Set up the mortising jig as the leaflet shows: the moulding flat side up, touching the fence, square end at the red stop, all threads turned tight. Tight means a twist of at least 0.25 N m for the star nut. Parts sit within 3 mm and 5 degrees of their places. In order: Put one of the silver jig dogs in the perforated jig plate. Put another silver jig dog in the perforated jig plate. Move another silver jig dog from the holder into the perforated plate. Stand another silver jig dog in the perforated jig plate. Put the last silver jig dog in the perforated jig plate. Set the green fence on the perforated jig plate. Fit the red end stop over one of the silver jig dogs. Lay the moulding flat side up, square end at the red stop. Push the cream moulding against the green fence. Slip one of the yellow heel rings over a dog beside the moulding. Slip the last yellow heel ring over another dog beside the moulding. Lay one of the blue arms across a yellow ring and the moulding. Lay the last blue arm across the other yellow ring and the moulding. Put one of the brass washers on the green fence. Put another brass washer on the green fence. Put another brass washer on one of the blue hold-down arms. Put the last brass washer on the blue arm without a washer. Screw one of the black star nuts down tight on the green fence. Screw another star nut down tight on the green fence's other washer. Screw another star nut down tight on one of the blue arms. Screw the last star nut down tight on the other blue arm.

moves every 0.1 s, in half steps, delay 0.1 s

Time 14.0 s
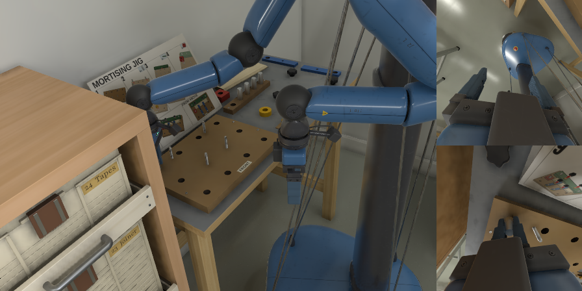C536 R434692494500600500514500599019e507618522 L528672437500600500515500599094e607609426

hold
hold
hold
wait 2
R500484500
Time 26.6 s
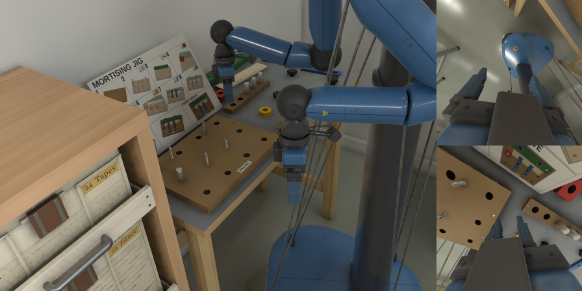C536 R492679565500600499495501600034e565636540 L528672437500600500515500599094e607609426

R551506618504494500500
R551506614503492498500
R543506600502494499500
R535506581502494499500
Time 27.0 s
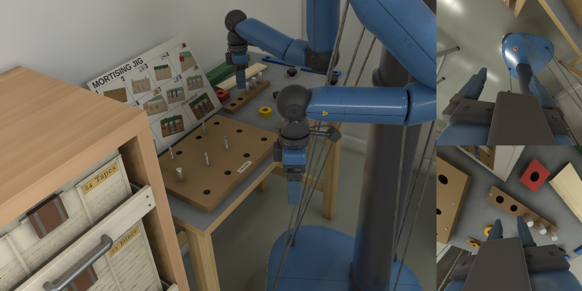C536 R503680589500600499490501600034e563636538 L528672437500600500515500599094e607609426

R523504553
R511502528
R501502511
hold
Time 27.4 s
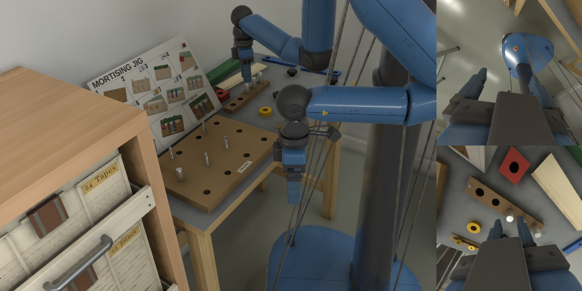C536 R508681599500600500488500599034e560637540 L528672437500600500515500599094e607609426

R500500500
hold
R500502500
R500514500
R500528500
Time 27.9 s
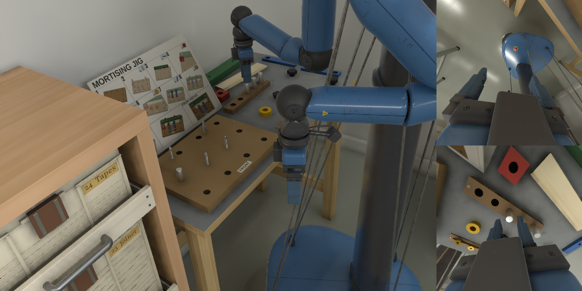C536 R507681599500600500488500599034e559637540 L528672437500600500515500599094e607609426

R500540500
R500548500
R500538500
R500522500
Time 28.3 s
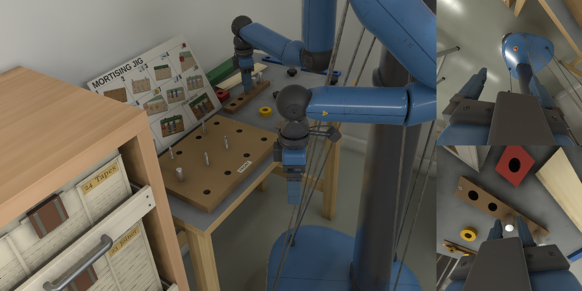C536 R508690599500600500488500599034e560637540 L528672437500600500515500599094e607609426

hold
hold
R500500500500500500476
hold
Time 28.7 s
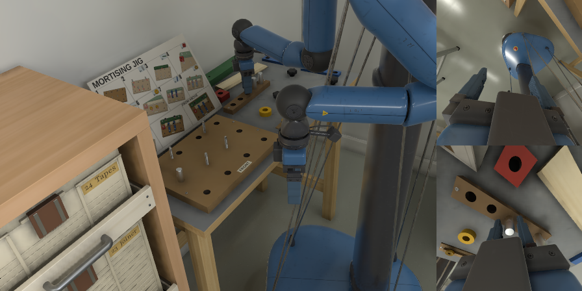C536 R507692599500600500488500599034e560637540 L528672437500600500515500599094e607609426

hold
R498500501
hold
hold
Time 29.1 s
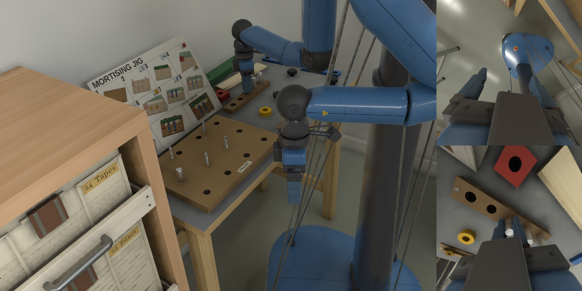C536 R507692599500600500488500599019e560637540 L528672437500600500515500599094e607609426

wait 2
R500490500
R500482500
R500474500
R501470497
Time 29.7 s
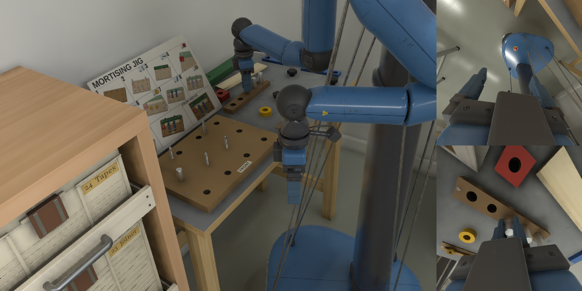C536 R507690600500600500488500599019e560637540 L528672437500600500515500599094e607609426

R499470494
R497470483
R493470456500504500500
R487470429500506500500
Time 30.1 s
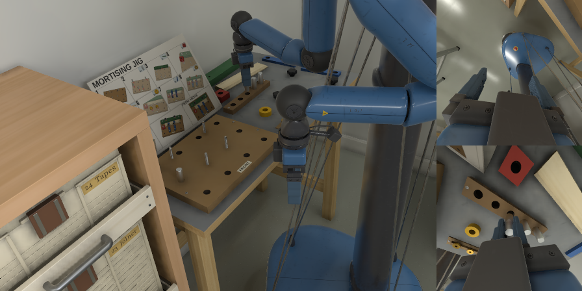C536 R507684598500600500488500599019e560637539 L528672437500600500515500599094e607609426

R483470401500506500500
R479472386498508501500
R478474377498508501500
R477476375498508501500
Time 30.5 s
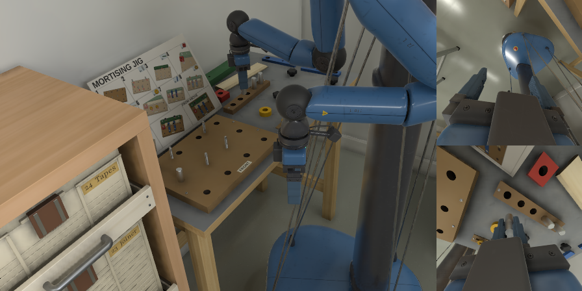C536 R503677578500600501493499600019e569636535 L528672437500600500515500599094e607609426

R477478375498508501500
R477480375498508501500
R477486375497508499500
R477490375497508499500
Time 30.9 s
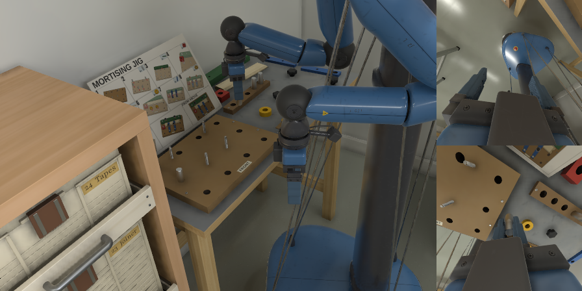C536 R499672550500600501499499600019e575635540 L528672437500600500515500599094e607609426

R476494373497508499500
R475500371498508501500
R476512373498506501500
R477522375497506499500
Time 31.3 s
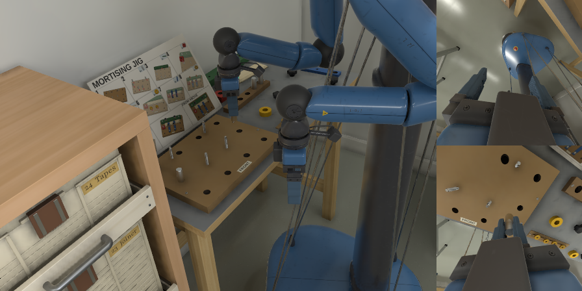C536 R494671523500600501505499600019e567636545 L528672437500600500515500599094e607609426

R474532374497508499500
R476538378498508501500
R480542392498508501500
R483540413497506499500
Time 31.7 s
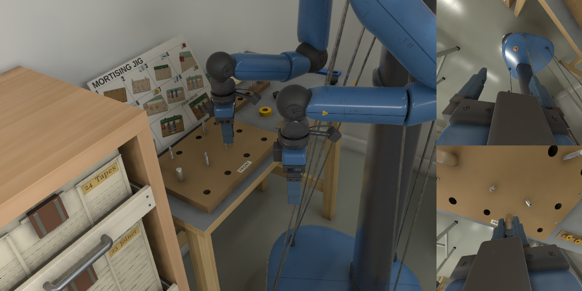C536 R489678496500600501510499599019e554636539 L528672437500600500515500599094e607609426

R489530444496504500500
R493518472
R497508490498502501500
hold
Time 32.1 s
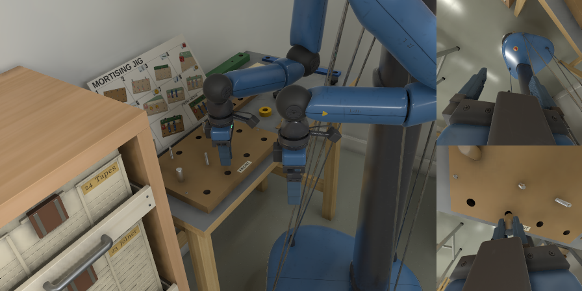C536 R487685483500600500513500599019e548636534 L528672437500600500515500599094e607609426

hold
hold
hold
R500504500
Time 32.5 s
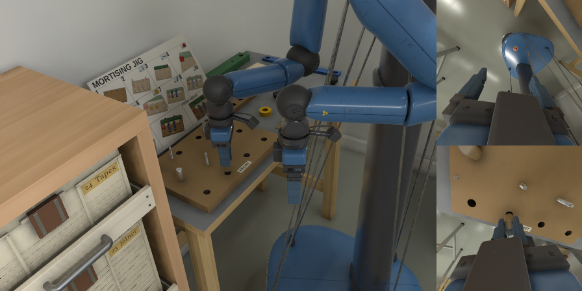C536 R486685483500600500514500599019e548636533 L528672437500600500515500599094e607609426

R501508502
R501510502
R500510500
R500510500
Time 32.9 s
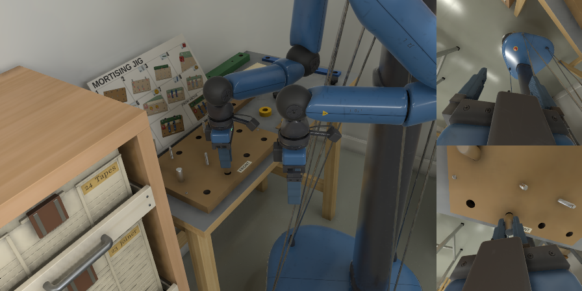C536 R487686483500600500514500599019e548636534 L528672437500600500515500599094e607609426

R500510500
R500510500
R498510501
R498510501
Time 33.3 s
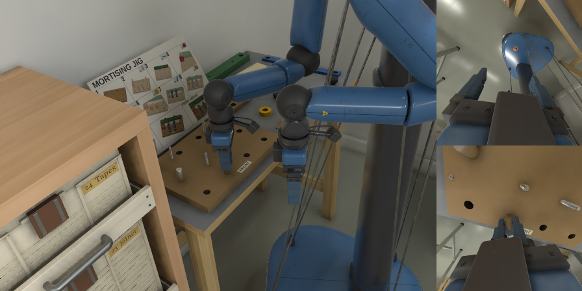C536 R487689483500600500514500599019e548636534 L528672437500600500515500599094e607609426

R498510501
R498510501
R498510501501500502511
R498508501
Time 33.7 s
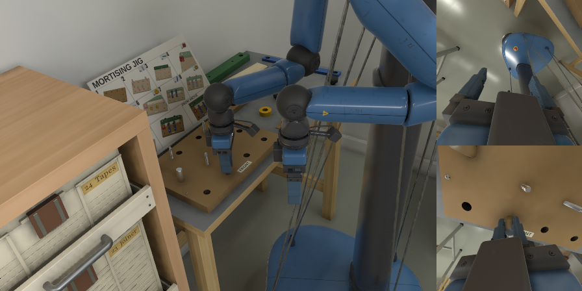C536 R487691483500600500514500599019e548636534 L528672437500600500515500599094e607609426

hold
hold
R500500500
hold
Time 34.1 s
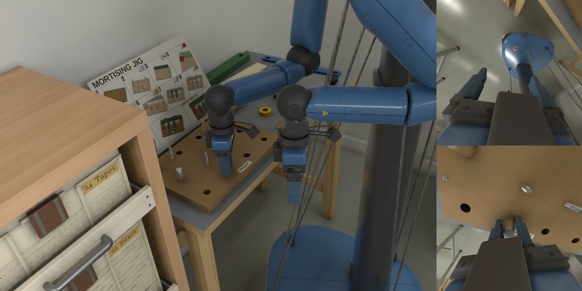C536 R486692483500600500514500599030e548636534 L528672437500600500515500599094e607609426

hold
hold
hold
R500484500
R500468500
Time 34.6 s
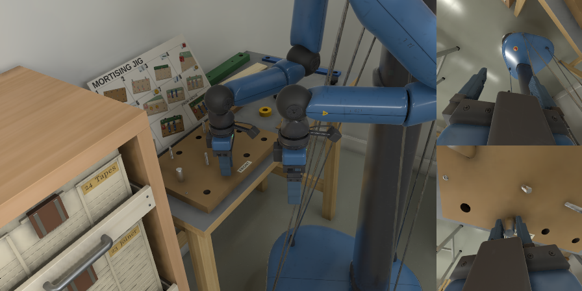C536 R486692483500600500514500599030e548636534 L528672437500600500515500599094e607609426

R500458500
R501456502500500500504
R501462506
R503468514502498499500
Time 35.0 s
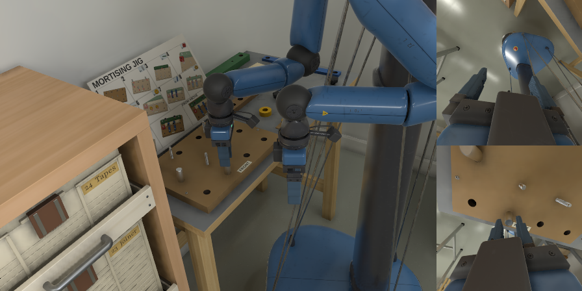C536 R486683483499600500514500599030e548636534 L528672437500600500515500599094e607609426

R509476541502496499500
R515484570500496500500
R522488596499494498500
R527492611500494500500
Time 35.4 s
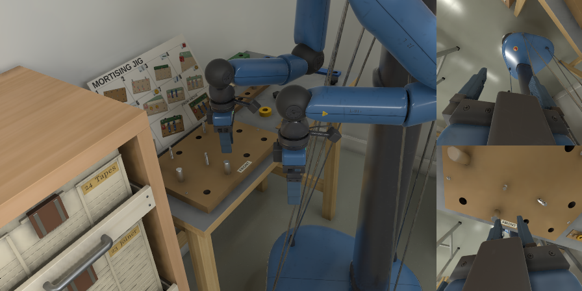C536 R489678495500600500511500599034e552636538 L528672437500600500515500599094e607609426

R528496618500494500500
R526498619502492499500
R526500619503492501500
R527502620503494501500
